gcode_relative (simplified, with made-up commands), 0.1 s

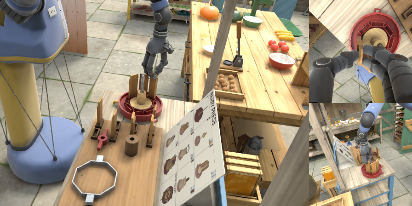R 722 -361 1036, -3 -4 -100, -73 -68 4, 3, tips 0 -13 176, 15 12 178, -15 12 178. Base. Camera 729 -1518 1689, 1 82 -58, 99 6 10

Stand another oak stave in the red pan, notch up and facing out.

G91 G1 X0.6 Y-0.2 Z-4.3 A0.0 B0.0 C0.0 S0.0
